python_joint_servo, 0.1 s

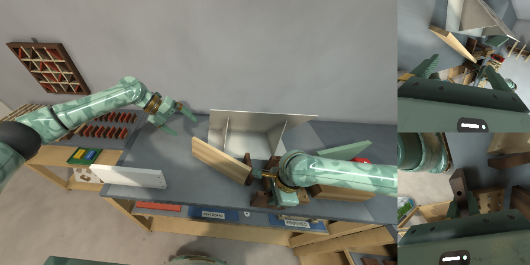R joints 75 57 -102 124 90 -87 8, 339 -234 94, -1 1 -100, 100 -1 -1, 18. L joints 76 41 -75 87 131 -71 54, 526 99 246, 2 -71 -70, 0 -70 71, 110. Torso joints 387. Base. Head 5 46. Camera 130 6 625, 70 6 -72, 8 -100 0
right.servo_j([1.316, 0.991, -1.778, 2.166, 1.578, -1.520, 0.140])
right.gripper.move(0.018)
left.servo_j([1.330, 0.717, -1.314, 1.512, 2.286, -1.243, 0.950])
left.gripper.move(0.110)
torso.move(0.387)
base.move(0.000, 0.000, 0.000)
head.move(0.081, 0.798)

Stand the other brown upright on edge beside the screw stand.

right.servo_j([1.304, 0.988, -1.780, 2.159, 1.565, -1.512, 0.137])
right.gripper.move(0.000)
base.move(0.000, 0.000, 0.001)
